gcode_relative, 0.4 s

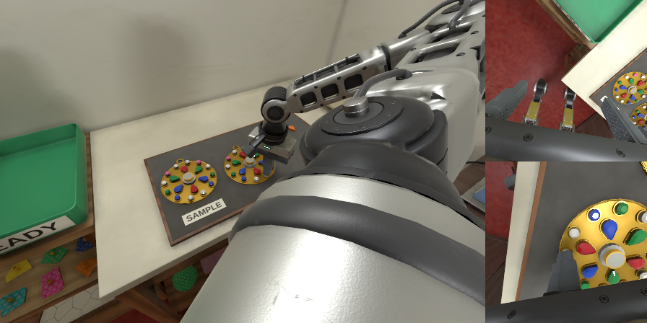R 217 -447 818, 1 0 -100, 100 -1 1, 0. L 461 -10 1090, 0 0 -100, 0 -100 0, 110. Base. Head -60 45. Camera 79 -68 1250, 35 -61 -71, -87 -50 0

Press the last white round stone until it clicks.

T1 G91 G1 X3.5 Y0.0 Z22.4
